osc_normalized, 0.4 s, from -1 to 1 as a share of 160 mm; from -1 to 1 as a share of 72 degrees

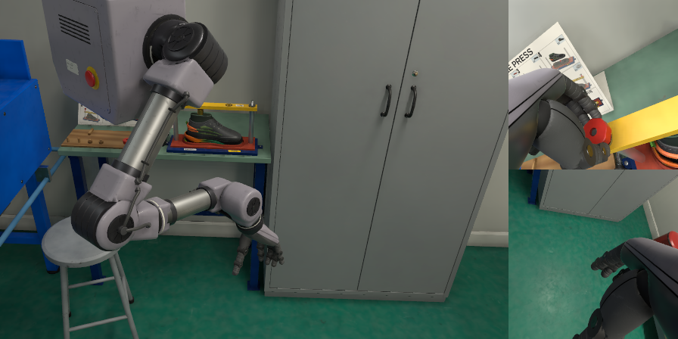R 143 -300 883, -28 -9 -96, 96 6 -29, 96, tips 15 -12 123, 26 105 124, 5 106 125, -16 106 122, -40 102 103. L 513 505 992, -1 0 -100, -54 -84 0, 28, tips 15 -25 124, 22 -68 125, 5 -69 125, -12 -42 57, -27 -38 52. Base. Camera -503 -903 1691, 63 59 -51, 70 -71 4

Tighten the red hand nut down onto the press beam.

[0.000, 0.000, 0.000, 0.000, 0.000, 0.000, -1.00, 0.000, 0.000, 0.000, 0.000, 0.000, 0.000, 0.000, 0.000, 0.000, 0.000, 0.000, 0.000, 0.000, 0.000, 0.000, -0.014, -0.009, -0.001, -0.004, 0.004, -0.644, 0.73, 0.000, 0.000, 0.000, 0.000, -0.006, 0.003, 0.000, -0.006, 0.003, 0.000, 0.000, 0.000, -0.001, -0.004, -0.006, 0.000, 0.000, 0.000]
